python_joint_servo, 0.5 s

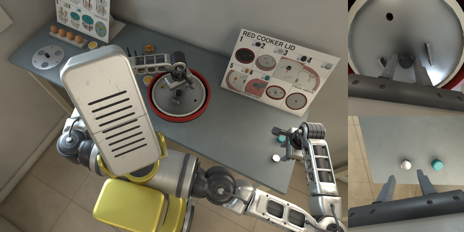R joints 116 104 -115 113 -96 93 -82, 292 -483 98, 0 0 -100, 100 4 0, 49. L joints 88 13 -89 81 -92 90 -65, 467 6 107, 0 0 -100, -72 69 0, 38. Torso joints 433. Base. Camera -82 -144 957, 44 14 -89, 26 -96 -3
right.servo_j([2.020, 1.813, -2.006, 1.975, -1.667, 1.615, -1.425])
right.gripper.move(0.049)
left.servo_j([1.531, 0.219, -1.553, 1.420, -1.609, 1.576, -1.139])
left.gripper.move(0.038)
torso.move(0.433)
base.move(0.000, 0.000, 0.000)

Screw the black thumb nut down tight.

left.servo_j([1.520, 0.220, -1.537, 1.420, -1.620, 1.586, -0.021])
